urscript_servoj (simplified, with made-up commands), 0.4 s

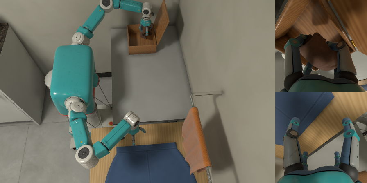R joints 76 98 -58 120 107 -92 -48, 378 -396 144, 0 0 -100, 0 100 0, 126, tips 0 -73 123, 72 0 123, 0 72 123, -72 0 123. L joints 115 73 -117 70 -59 80 14, 544 456 145, 0 0 -100, 100 6 0, 32, tips 0 22 123, 45 0 123, 0 -23 124, -45 0 123. Torso joints 311. Camera 379 -842 1429, 4 50 -87, 100 -8 -1
right: servoj([1.3294, 1.7039, -1.0076, 2.0874, 1.8715, -1.6048, -0.8363])
right: rq_move(0)
right: set_thumb([0.000, -0.073, 0.123])
right: set_index([0.072, 0.000, 0.123])
right: set_middle([0.000, 0.072, 0.123])
right: set_ring([-0.072, 0.000, 0.123])
left: servoj([2.0007, 1.2655, -2.0461, 1.2250, -1.0295, 1.4026, 0.2428])
left: rq_move(191)
left: set_thumb([0.000, 0.022, 0.123])
left: set_index([0.045, 0.000, 0.123])
left: set_middle([0.000, -0.023, 0.124])
left: set_ring([-0.045, 0.000, 0.123])
set_torso([0.311])

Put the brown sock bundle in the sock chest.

left: servoj([1.9271, 1.3277, -2.1090, 1.4296, -1.0843, 1.1989, 0.3259])
left: rq_move(195)
left: set_index([0.044, 0.000, 0.123])
left: set_middle([0.000, -0.022, 0.124])
left: set_ring([-0.044, 0.000, 0.123])
